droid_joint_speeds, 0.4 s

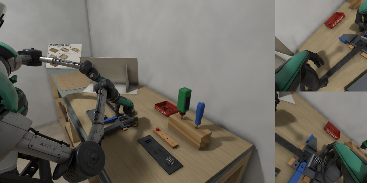R joints 46 14 -53 100 12 -91 54, 516 11 54, 1 0 -100, 100 1 1, 10, tips 18 29 107, 18 63 108, 7 45 62, -10 43 56, -22 41 51. L joints 80 67 -86 115 53 -56 49, 515 227 82, 1 0 -100, -99 15 -1, 40, tips 15 -19 124, 24 -74 126, 6 -74 126, -10 -40 66, -21 -39 60. Torso joints 281. Base. Camera 190 -629 508, 49 77 -40, 84 -53 0

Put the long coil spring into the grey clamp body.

[0.00, 0.00, 0.00, -0.01, 0.00, 0.01, 0.00, 1.00, 0.000, 0.000, 0.000, 0.000, 0.000, 0.000, 0.000, 0.000, 0.000, 0.000, 0.000, 0.000, 0.000, 0.000, 0.000, 0.00, 0.03, -0.09, -0.01, -0.16, -0.06, 0.34, 0.58, 0.000, 0.000, 0.000, 0.000, 0.000, 0.000, 0.000, 0.000, 0.000, 0.000, 0.000, 0.000, 0.000, 0.000, 0.000, 0.002, 0.000, 0.000, 0.000]
